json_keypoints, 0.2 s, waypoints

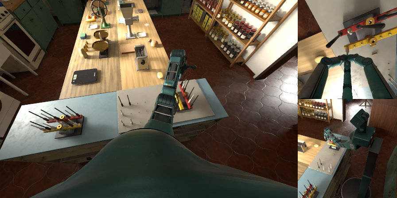R 623 -254 180, 1 0 -100, -70 71 0, 0, tips 0 -8 152, 7 4 152, -8 5 152. Base. Camera 98 -7 774, 53 -5 -85, -10 -100 0
{"arm": {"points": [621.9, -254.3, 300.2, 629.8, -261.4, 180.3, 615.7, -247.1, 180.2], "thumb": [0.0, -8.0, 151.7], "index": [6.7, 3.9, 152.2], "middle": [-8.1, 4.7, 152.2]}, "base": [0.0, 0.0, 0.000]}

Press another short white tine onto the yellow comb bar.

{"arm": {"points": [622.4, -254.4, 303.1, 629.8, -261.5, 183.1, 615.7, -247.1, 183.1], "thumb": [0.0, -7.0, 151.7], "index": [6.7, 3.9, 153.2], "middle": [-7.1, 4.7, 152.2]}}
